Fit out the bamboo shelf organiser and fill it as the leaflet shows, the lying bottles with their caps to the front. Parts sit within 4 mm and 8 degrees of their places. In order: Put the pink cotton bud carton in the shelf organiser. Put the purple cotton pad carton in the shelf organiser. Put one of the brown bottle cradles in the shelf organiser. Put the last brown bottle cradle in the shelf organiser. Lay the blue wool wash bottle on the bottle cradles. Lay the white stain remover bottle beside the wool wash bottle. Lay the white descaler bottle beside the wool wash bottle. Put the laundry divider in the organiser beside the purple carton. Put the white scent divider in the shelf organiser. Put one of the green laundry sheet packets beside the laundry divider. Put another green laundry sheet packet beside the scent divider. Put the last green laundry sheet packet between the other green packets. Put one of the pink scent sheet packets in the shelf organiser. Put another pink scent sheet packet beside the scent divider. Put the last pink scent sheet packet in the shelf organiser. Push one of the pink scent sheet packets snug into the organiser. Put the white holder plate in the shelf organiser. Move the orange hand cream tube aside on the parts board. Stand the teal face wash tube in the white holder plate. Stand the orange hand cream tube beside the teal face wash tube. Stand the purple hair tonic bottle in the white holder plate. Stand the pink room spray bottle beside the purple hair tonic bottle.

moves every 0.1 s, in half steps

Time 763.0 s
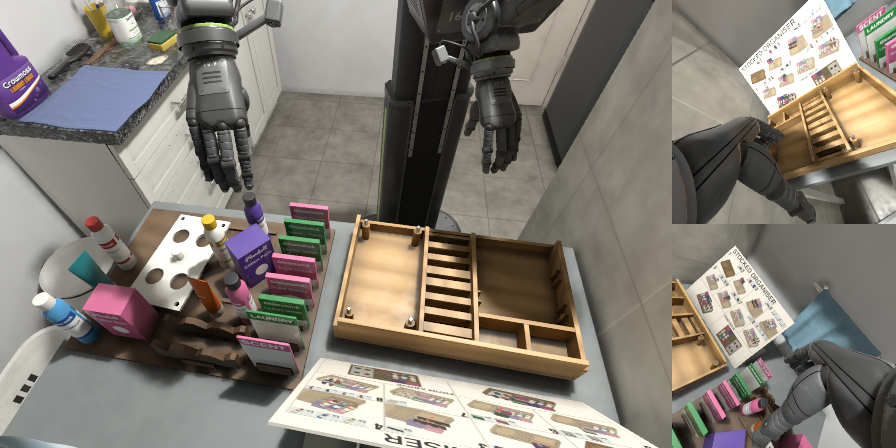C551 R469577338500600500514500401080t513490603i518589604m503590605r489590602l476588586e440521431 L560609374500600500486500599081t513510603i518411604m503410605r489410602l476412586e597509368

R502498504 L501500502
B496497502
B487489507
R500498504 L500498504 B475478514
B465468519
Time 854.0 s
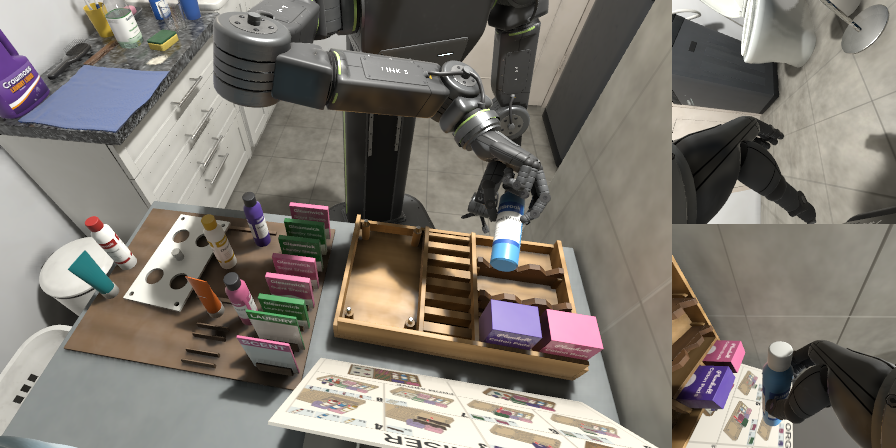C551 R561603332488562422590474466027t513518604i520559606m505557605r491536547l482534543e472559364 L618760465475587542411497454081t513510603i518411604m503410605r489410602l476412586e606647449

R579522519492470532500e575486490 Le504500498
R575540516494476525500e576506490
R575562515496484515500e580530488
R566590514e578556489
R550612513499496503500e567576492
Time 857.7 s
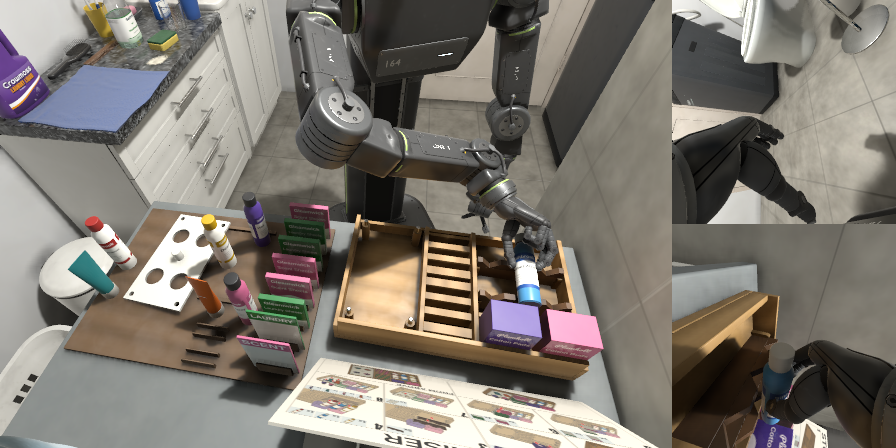C551 R580642335488553416597487478027t513518604i520558605m506558605r491536547l482535543e497586362 L618760465475587542411497454081t513510603i518411604m503410605r489410602l476412586e606647449

R498514501e498526505
hold
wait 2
Rt502514497i498492498m499495498
Rt501505499i499497499m500498499
Rt500499500i500501500m500501500
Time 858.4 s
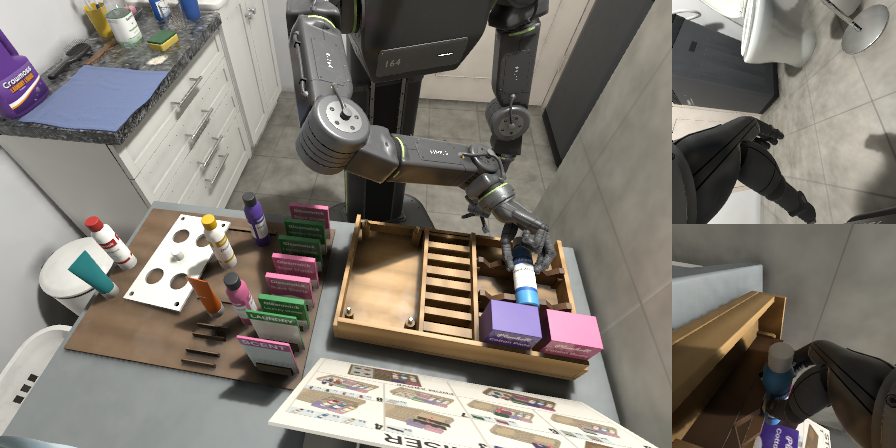C551 R580644335488553416597487478028t512517604i520559605m506558605r491536547l482535543e496589363 L618760466475587542411497454081t513510603i518411604m503410605r489410602l476412586e606647449

Rt500499500i501501500
Rt500498500i500502500m500502500
Rt500498500i500502500m500502500
Rt500496500i500504500m500506500r500499501l500499501
Rt500497500m500505500r500499504l500500502
Rt500499500r500499503l500499503
Rm499501500r500499506l501498503
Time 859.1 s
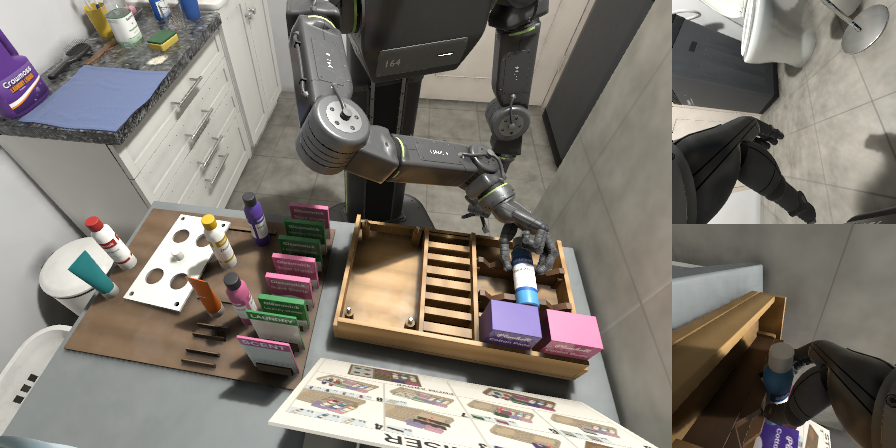C551 R580644335488553416597487478039t512513604i520564605m506565605r491535550l481535545e496589363 L618760465475587542411497454081t513510603i518411604m503410605r489410602l476412586e606647449

R499496503l501498504
R496474502
R490452502t501498500i499503500m500502500r500500502l500500503
R476436500499502498500t500496500i499505500m500504500
R457436497501504493500
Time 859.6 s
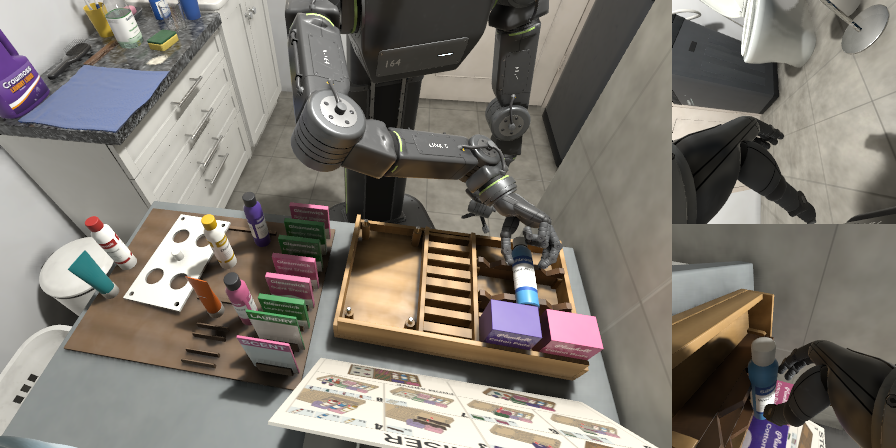C551 R579638336488553416597487478042t513512604i520567606m505567605r491534555l482533549e494586362 L618760465475587542411497454081t513510603i518411604m503410605r489410602l476412586e606647449

R427450494503508483500i500502500e420476497
R399466491506512473500t500499500e392488505
R376478488507516466500e371500516
R363482487506518464500e358506531 Le500500500
R356482488506520464500e353506544
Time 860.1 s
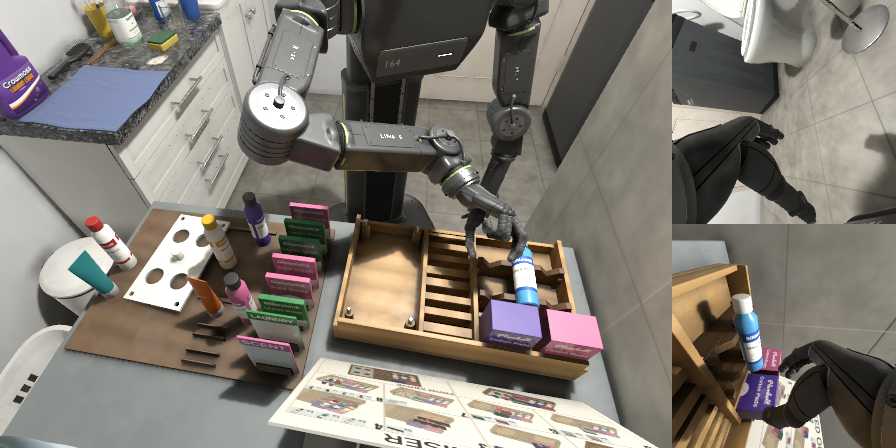C551 R558630333491559419591471469047t512510604i520569605m505569605r491534555l482533550e471583364 L618760465475587542411497454081t513510603i518411604m503410605r489410602l476412586e607647449

R355482489506520464500e355500557
R355482491505520463500e359498571
R356484493505520463500e362498584
R356484497508520464500e370492596
R357484499508518464500e379486607
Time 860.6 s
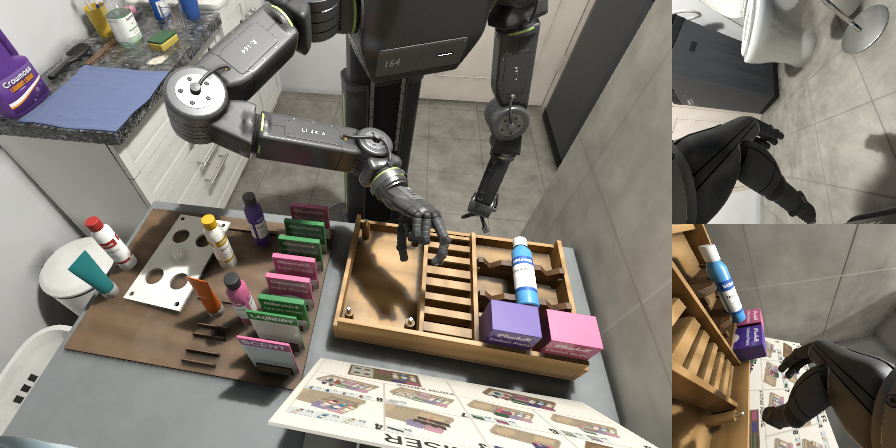C551 R528627331497564423574450455047t512510604i520569605m505569605r491534555l482533550e440583379 L618760465475587542411497454081t513510603i518411604m503410605r489410602l476412586e606647449

R356482502506518464500 Le502500499
R357482503506518464500
R357482505506520464500
R358482507508518464500
R357482510508518464500
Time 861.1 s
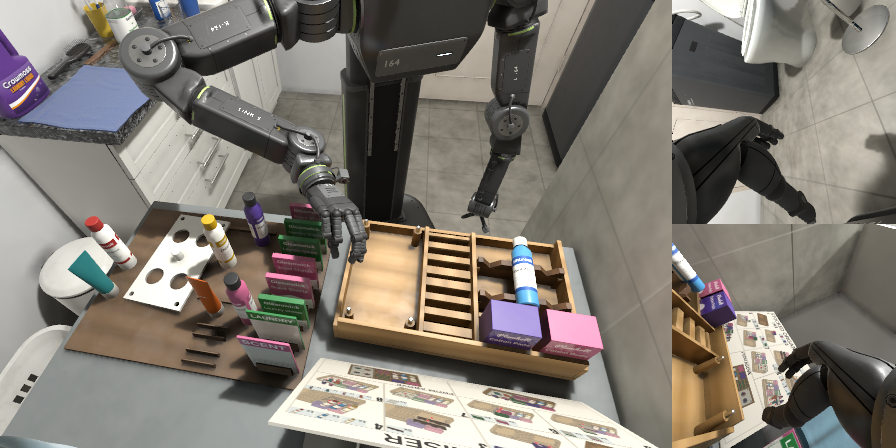C551 R497623331505568427552436444047t512510604i520569605m505569605r491534555l482533550e419578405 L618759466475587542411497454081t513510603i518411604m503410605r489410602l476412586e606647449

R358482511510518465500
R360482515515520465500
R362482516518520463500e477474620
R363482518523520463500e487482616
R364480520525518462500
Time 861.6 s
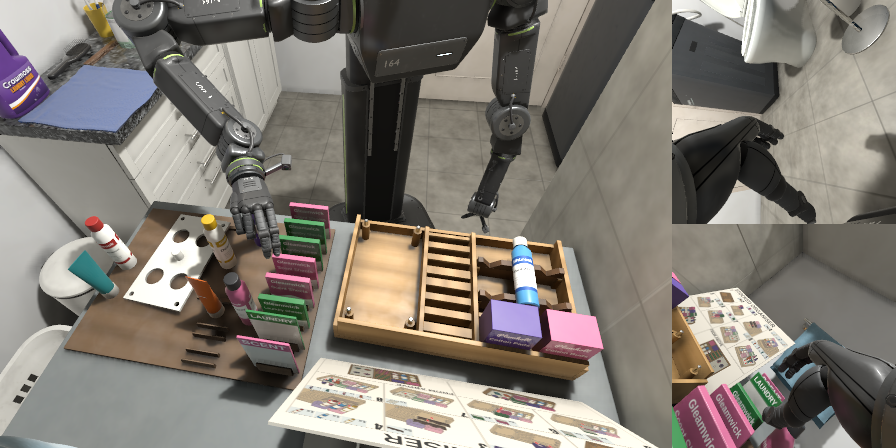C551 R467620333515574434525433430047t512510604i520569605m505569605r491534555l482533550e412572431 L618759465475587542412497454081t513510603i518411604m503410605r489410602l476412586e607647449

R366480523525518462500
R365482526525518462500
R366482528525518462500
R364482529527518462500
R365482531527518463500
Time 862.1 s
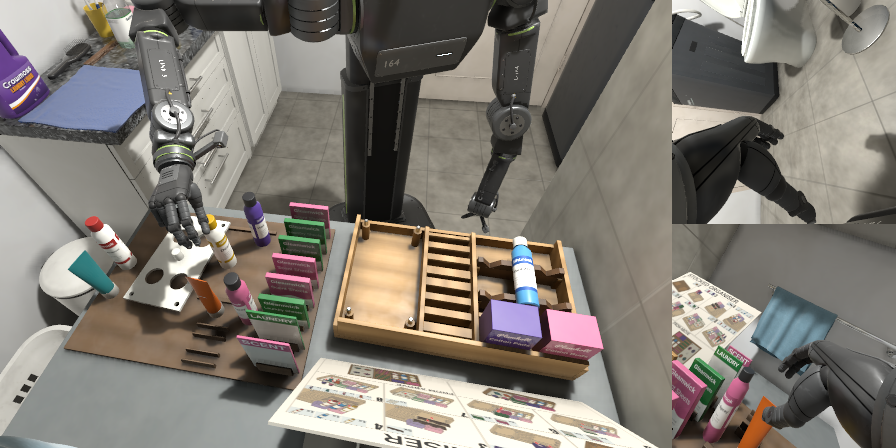C551 R438616338529580447498445417047t512510604i520569605m505569605r491534555l482533550e412571450 L618759466475587542411497454081t513510603i518411604m503410605r489410602l476412586e607647449

R365482532526518464500
R366482534526518464500
R365482537525518462500
R367482540526518464500e501480497
R369482540526520464500e499484487 Le494500501
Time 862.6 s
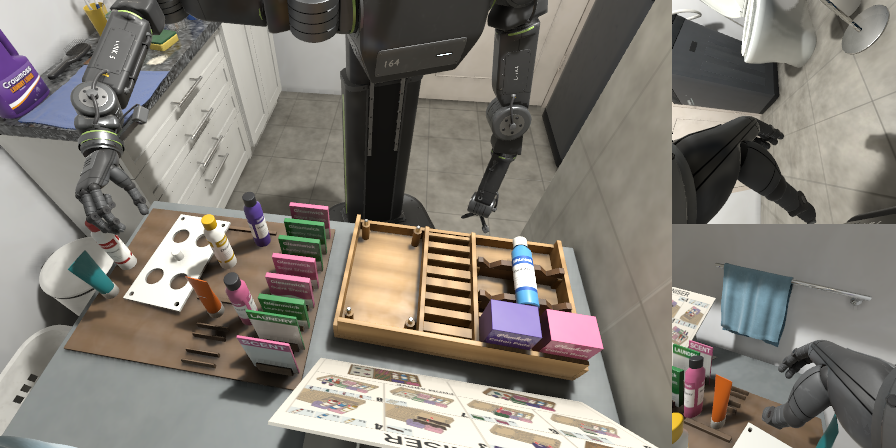C551 R409613346545579458474466409047t512510604i520569605m505569605r491534555l482533550e413566453 L618759466475587542411497454081t513510603i518411604m503410605r489410602l476412586e607647449

R379486537526520464500
R394492533526518464500
R413510526523514468500
R432528520521508473500
R456546513518504481500
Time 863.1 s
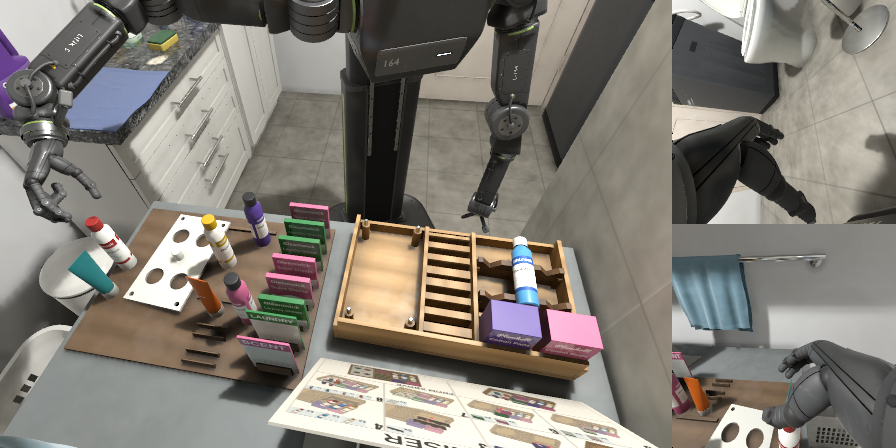C551 R387613352560572466458492409047t512510604i520569605m505569605r491534555l482533550e412565446 L618759466475587542411497454081t513510603i518411604m503410605r489410602l476412586e606647449

R477548508514502487500
R493536503
hold
R501504502500500500500
hold
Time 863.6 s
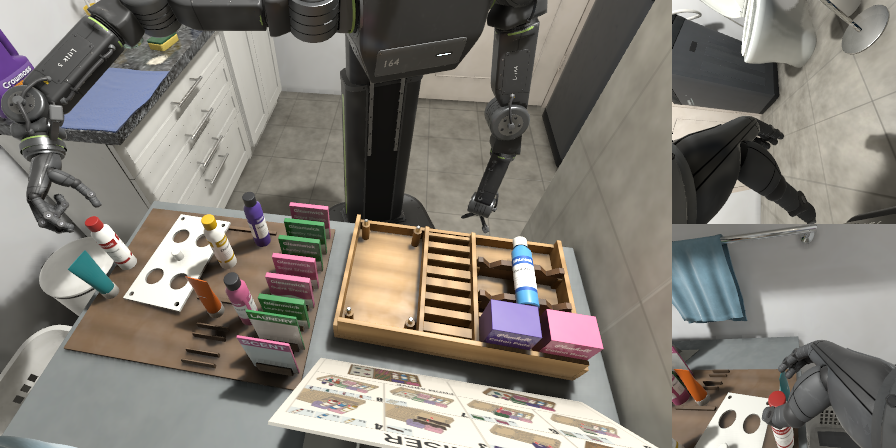C551 R384620353564571470457500410047t512510604i520569605m505569605r491534555l482533550e412568441 L618759466475587542411497454081t513510603i518411604m503410605r489410602l476412586e606647449

hold
R503518503
R504538505
R505554506
R504558505
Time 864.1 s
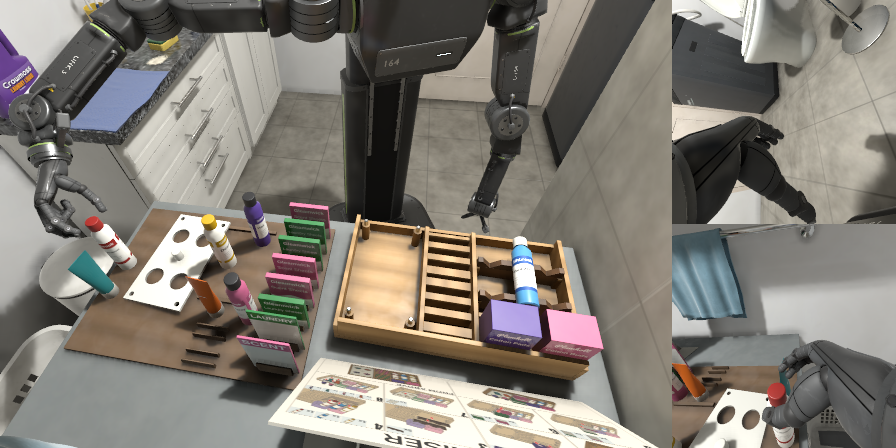C551 R385625354564570470458500409047t512510604i520569605m505569605r491534555l482533550e412569440 L618759466475587542411497454081t513510603i518411604m503410605r489410602l476412586e606647449

R503558503
R503556503503500501500e501526482
R501554502
R501552502
R501550502
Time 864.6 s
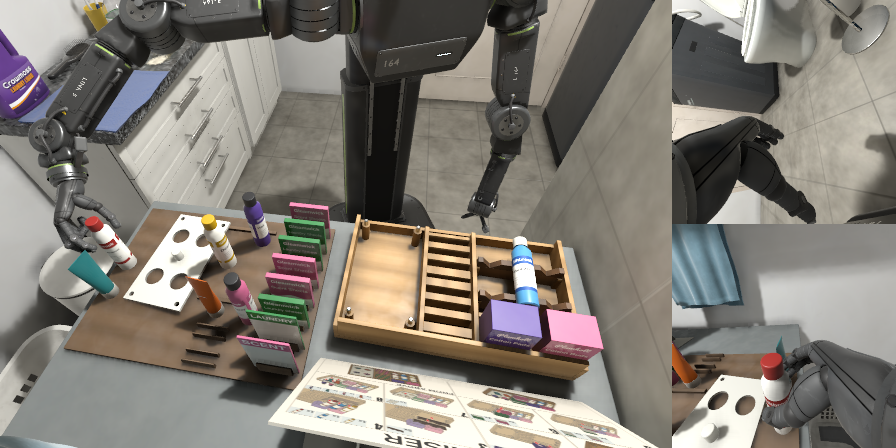C551 R385637354564570470458500409047t512510604i520569605m505569605r491534555l482533550e412575436 L618759466475587542411497454081t513510603i518411604m503410605r489410602l476412586e606647449

R503544501
R501530502
hold
R501502502
Rt500503500i500497500m500497500
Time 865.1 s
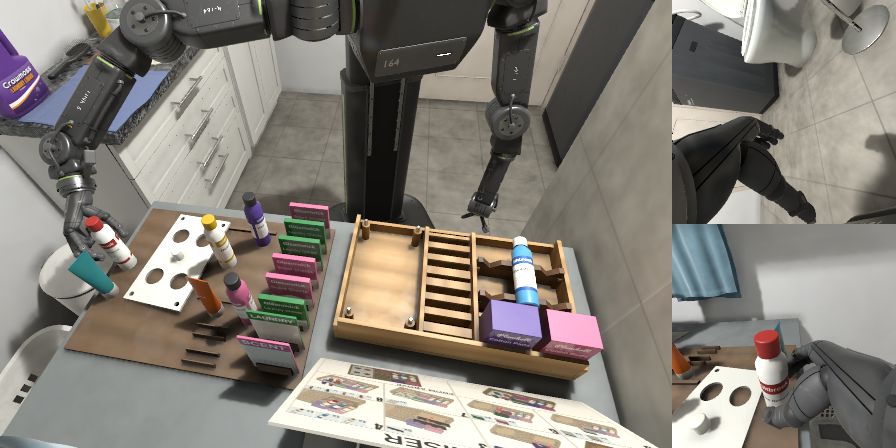C551 R385644354564571470458500409046t512510604i520569605m505569605r491534555l482533550e412577432 L618759465475587542411497454081t513510603i518411604m503410605r489410602l476412586e606647449

Rt500505500i500495500m500495500
Rt500505500m500495500
Rt500505500i500495500m500495500
Rt500504500i500495500m500495500
Rt500504500i500494500m500495500
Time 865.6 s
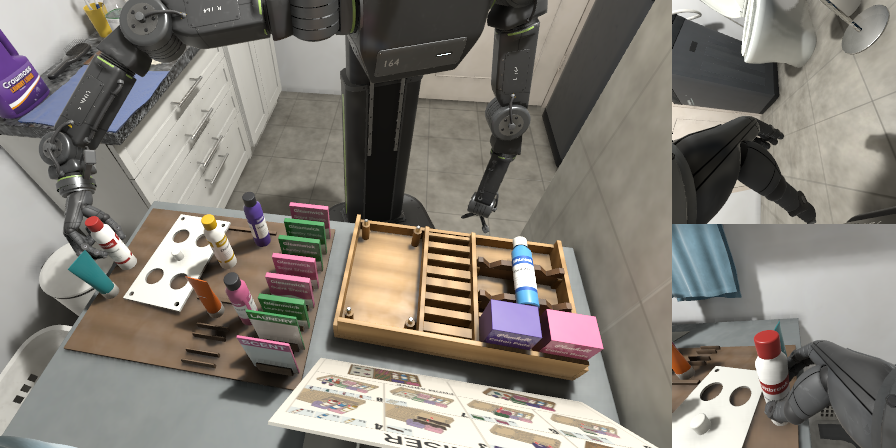C551 R385644354564571470457501409032t512516605i520561606m505561605r491534555l482533550e412577432 L618759466475587542411497454081t513510603i518411604m503410605r489410602l476412586e606647449

Rt500504500i500494500m500495500
Rt500499500i500499500m500495500
Rt500501500i500498500m500499500
Rt501509499i500495499m500497499r500500499l500500499
Rt501517496i499492498m500495497r500500497l501500498
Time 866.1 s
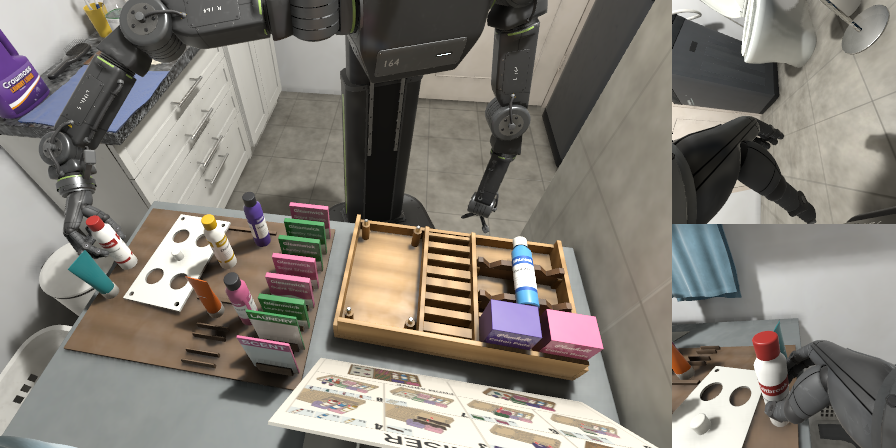C551 R385644354564571470457501409029t513517605i520559606m505558606r491534555l482533549e412577432 L618759466475587542411497454081t513510603i518411604m503410605r489410602l476412586e606647449

Rt502520495i499491498m500492497
R503494501i499490497l501501498
R503474501498500501500t502519495i499488497m500491497r500500498l501500498
R503446503497500503500r500500498
R510410502494500505500i498489497r500500498l500500498
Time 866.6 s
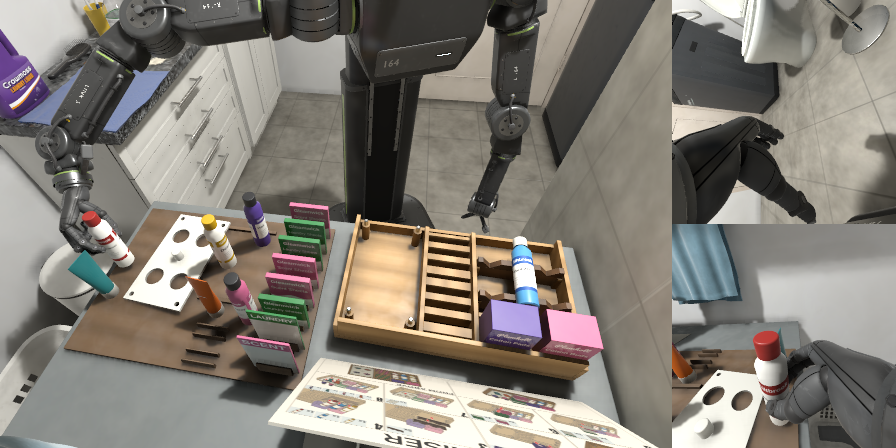C551 R385639354563571470457499410027t512518604i521558606m506558605r492534551l483533546e412576435 L618759465475587542411497454081t513510603i518411604m503410605r489410602l476412586e606647449

R519384498493500508500
R539372489492500510500r500500498l500500498e506446567
R558376483490500511500
R570398479483496516500
R574424480477490521500r500501498l500501499
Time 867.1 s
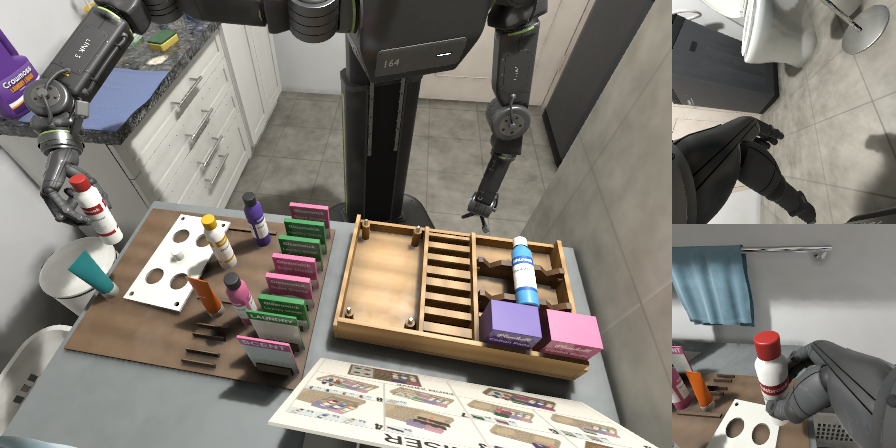C551 R395615351557574464459488410027t512518604i520558605m506558605r492534549l482533544e413564448 L618759466475587542411497454081t513510603i518411604m503410605r489410602l476412586e607647449

R580448477469486525500
R589460473467484528500
R604468468465486529500
R620472465465486529500
R633476464467486528500
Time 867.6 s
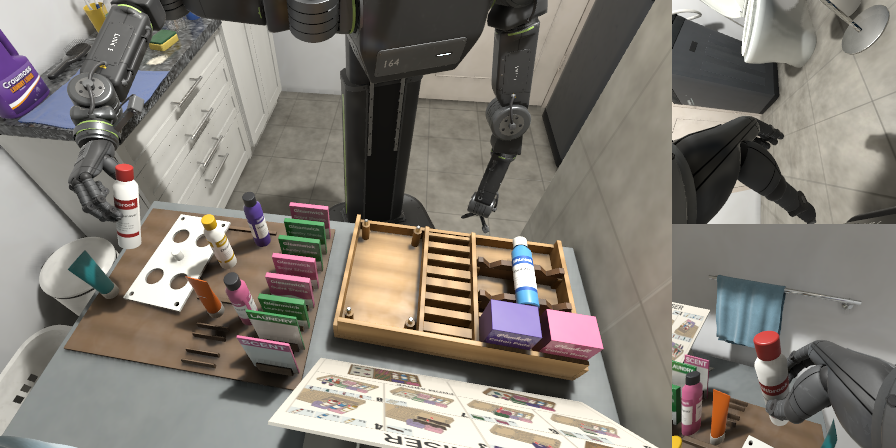C551 R415607344545575451473459413027t512518605i520558605m506557605r492534548l482534543e414566456 L618759466475587542411497454081t513510603i518411604m503410605r489410602l476412586e607647449

R637480464468484530500
R638484466468484530500
R639486468468484530500
R641488471467484528500
R642490473465484529500e493546455
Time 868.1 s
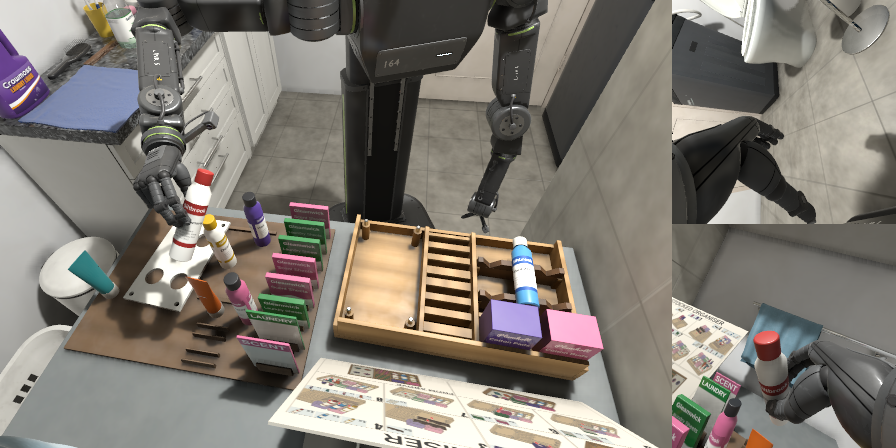C551 R444605337535570438494436424027t512518605i520558605m506557605r492534548l482534543e413574453 L618759465475587542411497454081t513510603i518411604m503410605r489410602l476412586e607647449

R643494477466484531500e493542442 Le494500501
R644496479466484531500e493528426
R644500483468484530500
R643504486469484529500
R642508489471484528500
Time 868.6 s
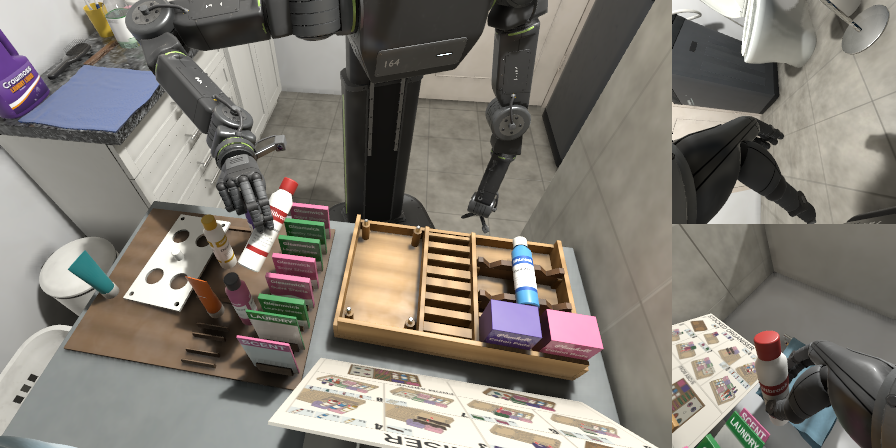C551 R474605332527560425518420442027t512518605i520558605m506557605r492534548l482534543e412579437 L618759465475587542411497454081t513510603i518411604m503410605r489410602l476412586e607647449

R643512490476484529500
R642514493477484528500
R643518497478486530500
R642522499478486530500e558492351
R642524504477486528500 Le496500502
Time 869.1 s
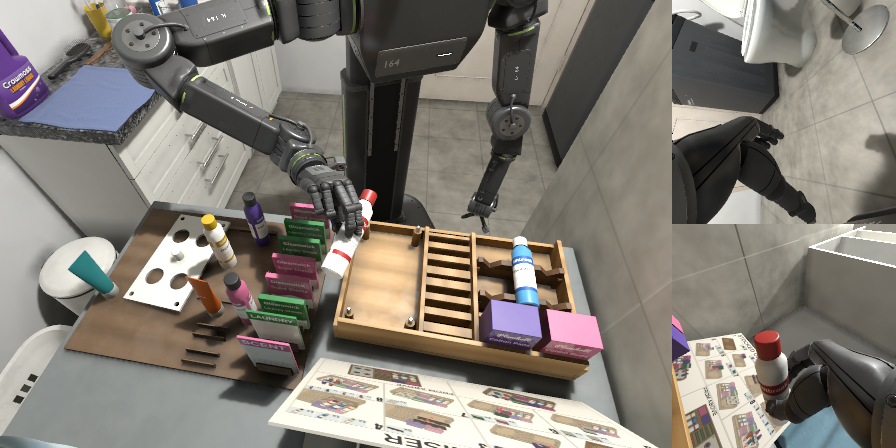C551 R504608330524552418541418460027t513518605i520558605m506557605r492534548l482534543e419575405 L618759465475587542411497454081t513510603i518411604m503410605r489410602l476412586e607647449

R641528506479484527500
R639530507479486527500
R638532510479486527500
R637534513479486527500e606540404
R636536515479486527500
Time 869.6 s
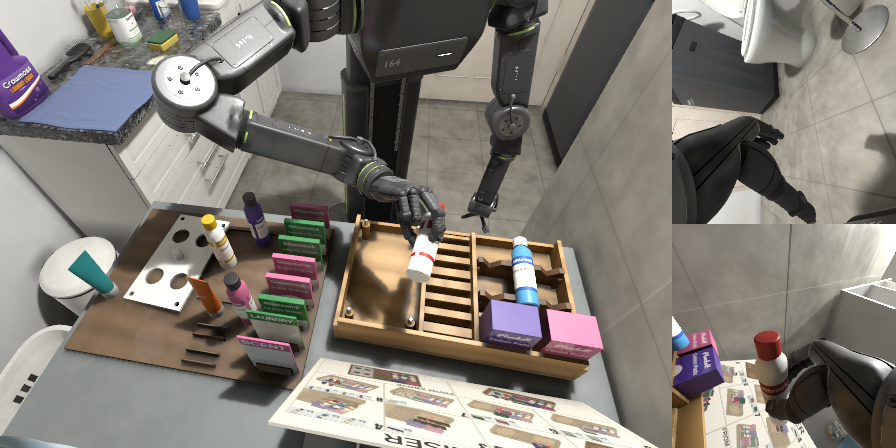C551 R534615331523543413560423478027t513518605i520558605m506557605r492534548l482534543e439580379 L618760465475587542411497454081t513510603i518411604m503410605r489410602l476412586e606647449

R635538518479486527500e608554434
R629540518478484530500e606552448
R619540516480484529500e599542457 Le502500499
R600542512492486530500
R577544509505490531500
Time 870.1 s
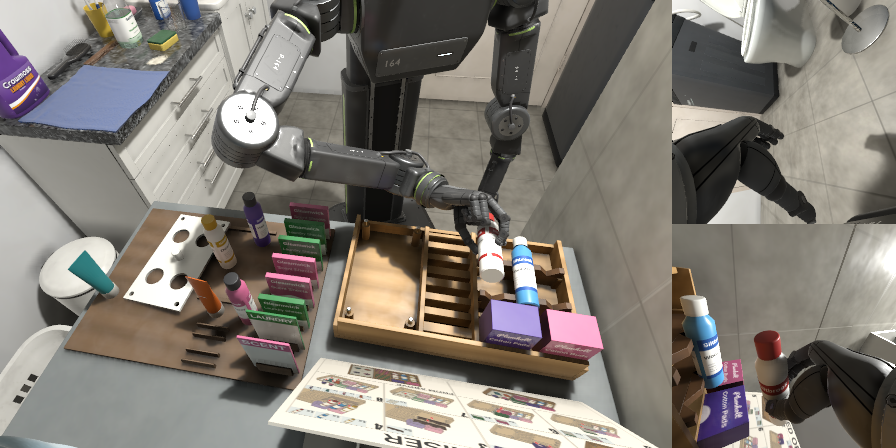C551 R560624334524537410576436494027t513518605i520558605m506557605r492534548l482534543e462590368 L618760465475587542411497454081t513510603i518411604m503410605r489410602l476412586e606647449

R553546507520492530500
R537546503531496530500
R523546503537498529500e530470484
R513542501537500527500e528466485
R507536501530500522500e522472490 Le500500500
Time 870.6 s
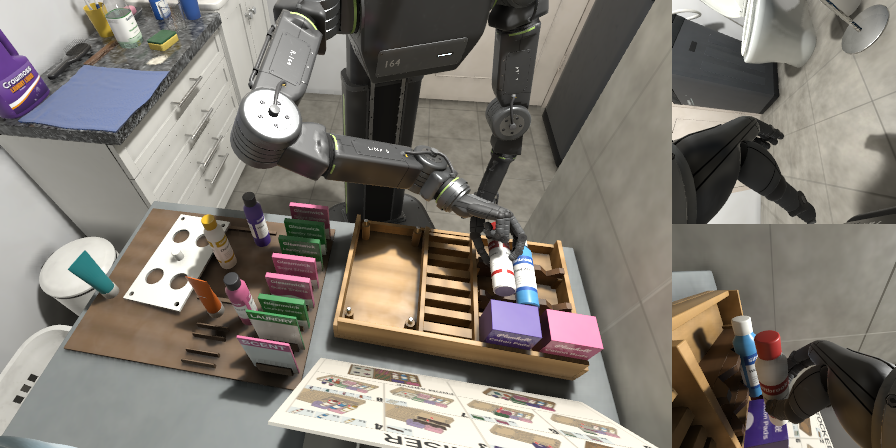C551 R567635335515560421589456484027t513518605i520558605m506557605r492534548l482534543e471586364 L618760466475587542411497454081t513510603i518411604m503410605r489410602l476412586e606647449

R503528501520500515500e515484493
R501516502e507492497
R499506503505500502500
hold
hold
R498500501500502500500
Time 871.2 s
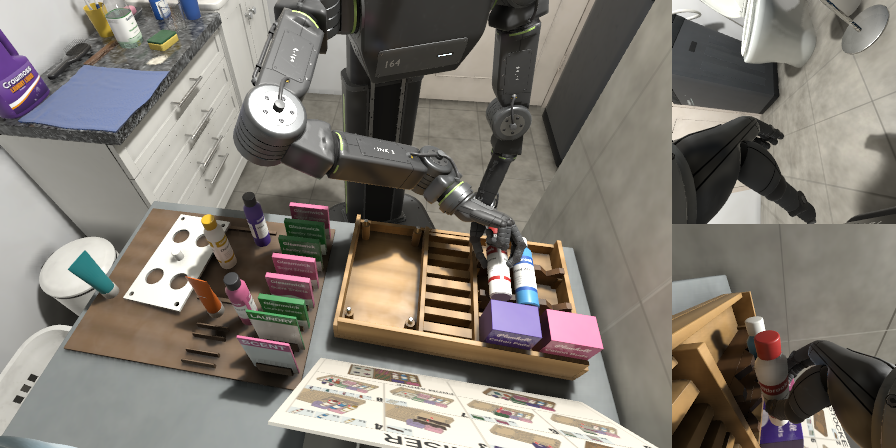C551 R567639335512566425590462481027t513518605i520558605m506557605r492534548l482534543e473584363 L618760465475587542411497454081t513510603i518411604m503410605r489410602l476412586e607647449

R498504501498504501500
R498512501
R498520501
R499524503m499493498r500501499l500501499
R499522503
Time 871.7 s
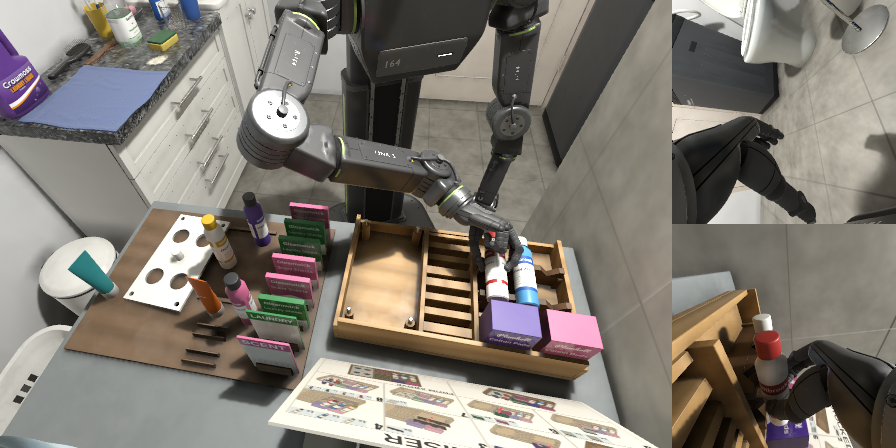C551 R566642335511565425590462480027t513518605i520558605m505557605r492535547l482534543e474587364 L618760465475587542411497454081t513510603i518411604m503410605r489410602l476412586e607647449

hold
hold
R499500503
hold
hold
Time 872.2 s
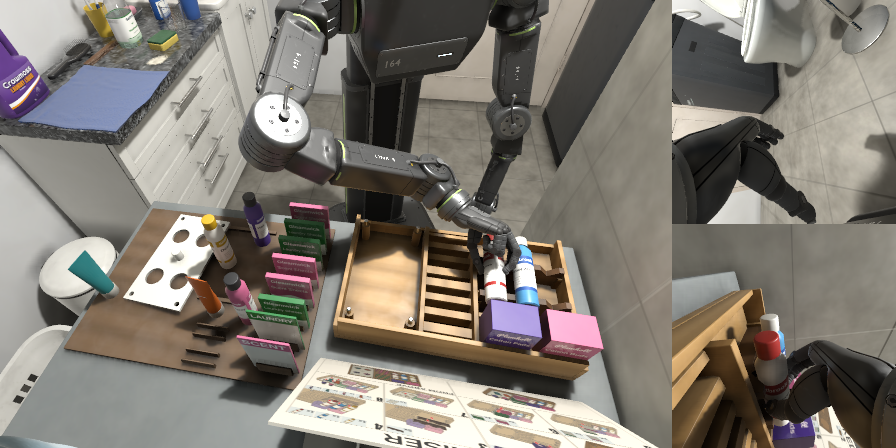C551 R567643335511565425590462480027t512518604i520559605m505558605r492535547l482535543e474588364 L618760465475587542411497454081t513510603i518411604m503410605r489410602l476412586e607647449

hold
R498500501t502515496i499492498m500494498r500501500
Rt501505499i500497499m500498499r500501500
Rt500499500i500501500m500501500r500499500
Rt500498500i500501500m500501500r500499500
Rt500498500i500501500m500501500
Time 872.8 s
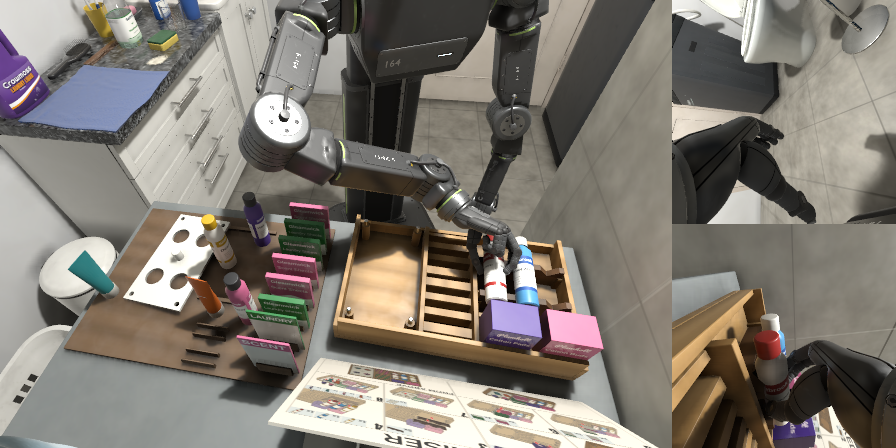C551 R566644335511565425590462480031t512516604i520561606m505560605r492535547l482535543e474588364 L618760466475587542411497454081t513510603i518411604m503410605r489410602l476412586e607647449

Rt500498500i500502500m500502500
Rt500496500i500504500m500505500r500500501l500499501
Rt500498500m500505500r500499503
Rr500499506l500498504
hold
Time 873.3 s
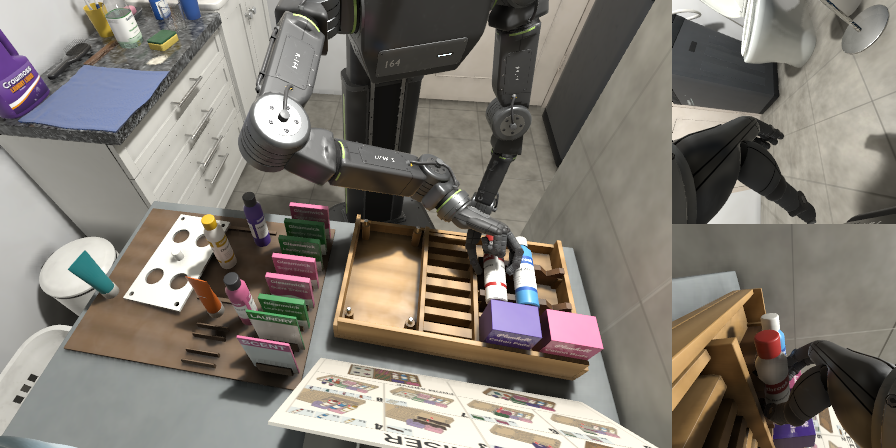C551 R566644335511565425590462480038t512514604i520565606m505565605r492534551l482533545e474588364 L618760465475587542411497454081t513510603i518411604m503410605r489410602l476412586e607647449

R499494503l501498503
R493476503r500500502l501500504
R483458506t501498500i500502500m501502500e479468498
R471446504505502496500t501496500i500504500m501504500r500500502e466462502
R457448502509506491500l500500501e449464508
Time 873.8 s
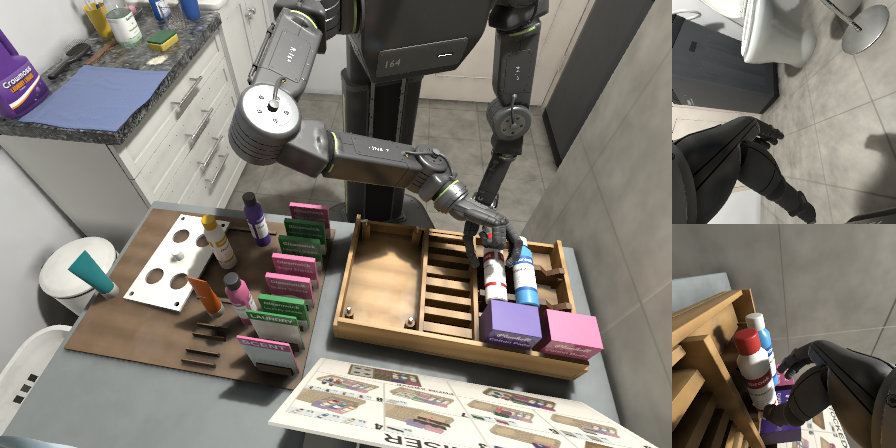C551 R563637336511566425590461479043t513511604i520567606m506568605r492534554l482533550e471584364 L618760465475587542411497454081t513510603i518411604m503410605r489410602l476412586e607647449

R428458500520512482500m500502500e419472524
R396466499529516476500t500499500e387478542 Le496500500
R372472499537520470500e363478562
R362474501539522469500e362480578
R361476504541522468500e367478593
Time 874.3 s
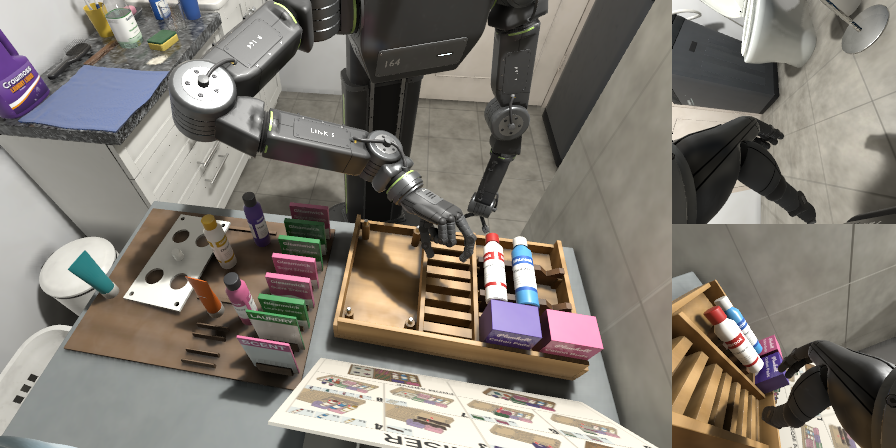C551 R540631335516579441578453458046t513510604i520569606m505569605r492534555l482533550e448579373 L618760465475587542411497454081t513510603i518411604m503410605r489410602l476412586e606647449

R362476505541522468500e374478605 Le502500499
R361476508541522468500e384478618
R361476508541522468500
R361476512539522469500
R362478514539522469500
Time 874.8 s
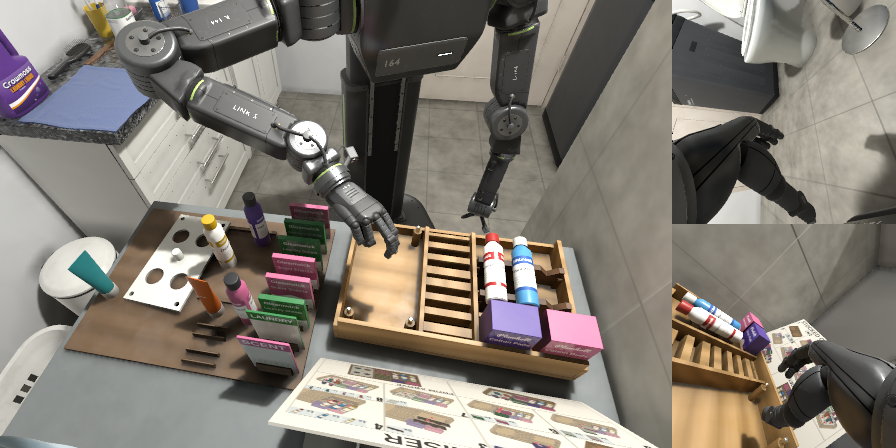C551 R511626337527589463558454433046t513510604i520569606m505569605r492534555l482533550e423575397 L618759465475587542411497454081t513510603i518411604m503410605r489410602l476412586e605647449

R365478517539520469500
R371480516537520470500
R376478517535520471500
R378480518533520472500
R375480519535520471500e486500596
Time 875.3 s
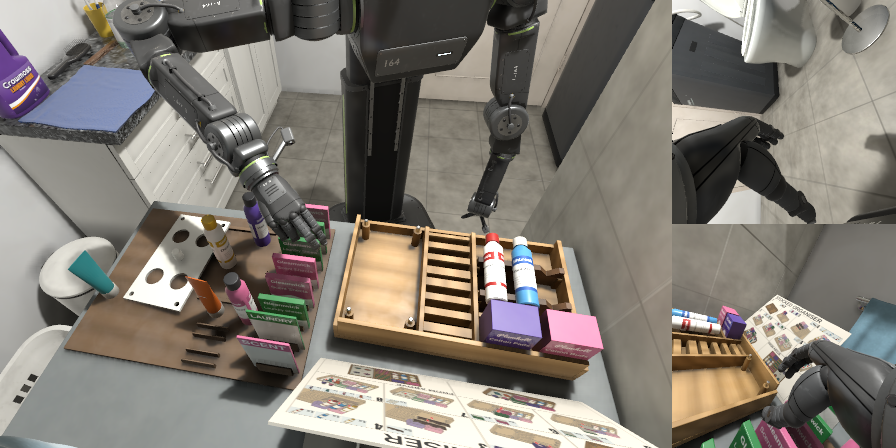C551 R484622341542589482538465415046t513510604i520569606m505569605r492534555l482533550e413575424 L618759465475587542411497454081t513510603i518411604m503410605r489410602l476412586e605647449

R372478523535520471500e492508589
R367476527537518470500e496518583
R367476532536518468500e502522572
R366478534536518468500e503520560
R367480536537520470500e504514547
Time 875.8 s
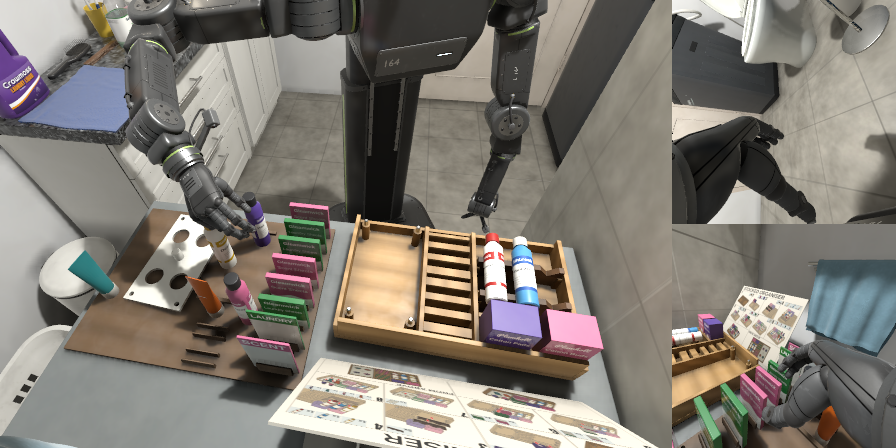C551 R456618347560580498519483403046t513510604i520569606m505569605r492534555l482533550e412578441 L618759466475587542411497454081t513510603i518411604m503410605r489410602l476412586e606647449

R377484534536518473500
R395488530532516474500
R425502523525512482500
R454520514
R477528508
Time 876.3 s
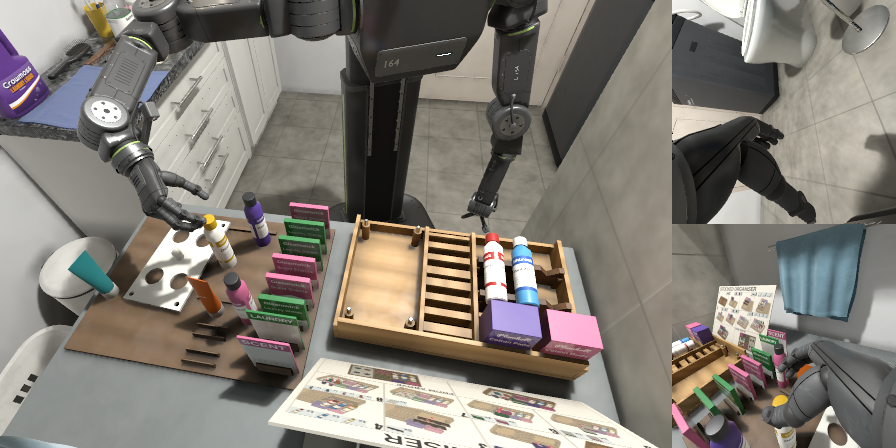C551 R438618352571570506508500400046t513510604i520569606m505569605r492534555l482533550e412579446 L618759466475587542411497454081t513510603i518411604m503410605r489410602l476412586e607647449

R491520504502500499500
hold
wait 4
R503498501
R505498502
hold
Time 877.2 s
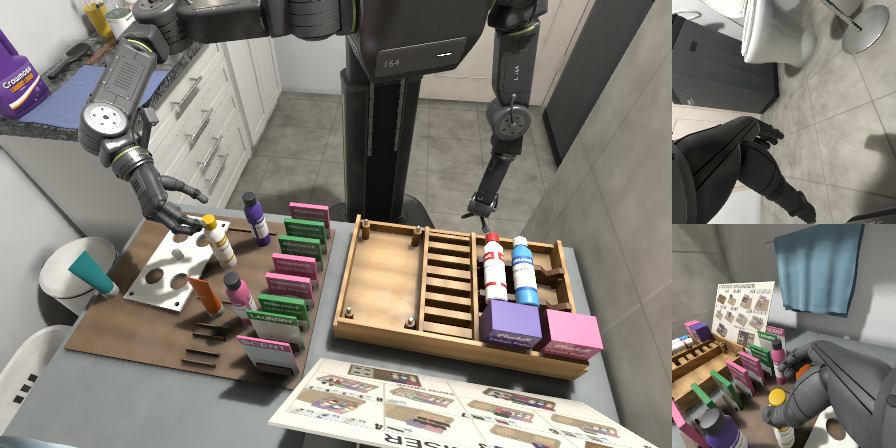C551 R438619352571570506508500400046t513510604i520569606m505569605r492534555l482533550e412579445 L618759466475587542411497454081t513510603i518411604m503410605r489410602l476412586e607647449

hold
hold
R501518502
R501538502
R501554502499500503500
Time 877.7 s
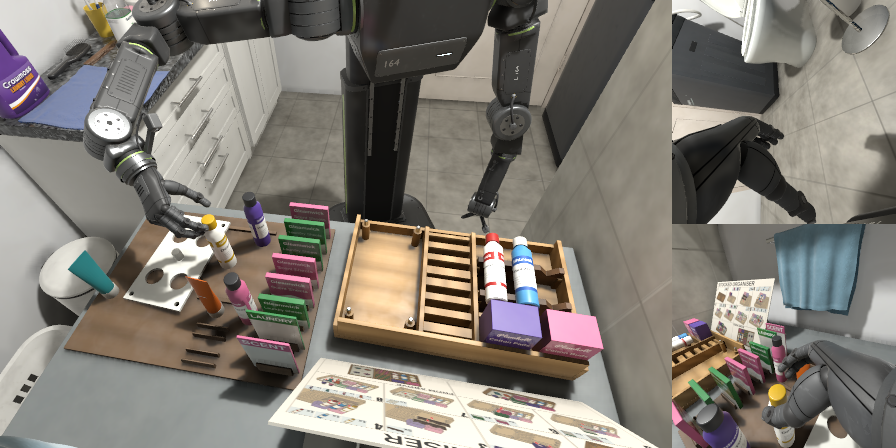C551 R438623352571570506508500400046t513510604i520569606m505569605r492534555l482533550e412580445 L618759466475587542411497454081t513510603i518411604m503410605r489410602l476412586e607647449

R502558504
R502558504
R501556502
R501554502
R501554502
